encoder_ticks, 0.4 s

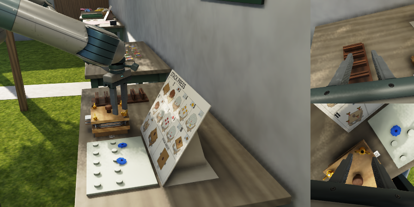R joints 67 13 -97 92 66 -79 127, 535 17 107, 0 0 -100, -70 -71 0, 52. L joints 46 72 -90 129 -5 -53 89, 541 357 184, 76 -7 -64, -9 -100 -1, 50. Torso joints 918. Base. Camera 451 -1146 596, 19 91 -37, 98 -21 -2
2808,2198,945,3099,2801,1143,3498,52,2570,2866,1023,3514,1986,1442,3062,50,918,0,0,2048

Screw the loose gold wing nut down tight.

2818,2241,947,3089,2821,1162,3384,52,2571,2865,1023,3514,1987,1442,3061,50,918,0,0,2048
